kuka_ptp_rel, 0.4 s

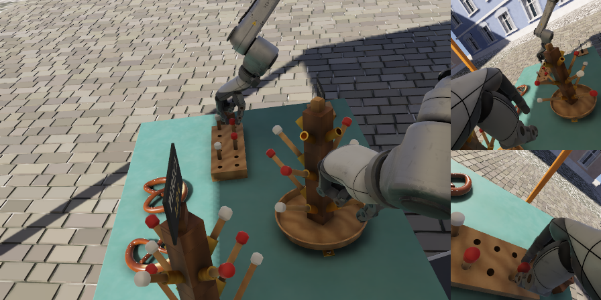R joints 69 81 -103 90 -132 36 -93, 586 -530 80, 0 0 -100, 87 -50 0, 5, tips 16 36 134, 17 67 135, 7 47 78, -11 43 69. L joints 64 76 -58 111 129 -50 -37, 579 206 322, -8 -28 -96, -27 93 -25, 12, tips 15 -31 134, 16 -71 136, 7 -47 80, -11 -44 71. Torso joints 724. Base. Camera 835 669 772, -15 -83 -54, -96 26 -13

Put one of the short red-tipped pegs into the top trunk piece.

R: PTP_REL {A1 1.76, A2 1.77, A3 -0.08, A4 1.43, A5 2.14, A6 0.83, A7 -2.24}
R: GRIP(0.0)
R: SET_thumb({thumb_x 0.2, thumb_y 1.7, thumb_z -0.6})
R: SET_middle({middle_x 0.1, middle_y 0.2, middle_z -2.4})
R: SET_ring({ring_x 0.0, ring_y 0.1, ring_z -4.2})
L: PTP_REL {A1 -0.02, A2 0.05, A3 0.02, A4 0.05, A5 0.02, A6 0.02, A7 -0.01}
L: GRIP(12.0)
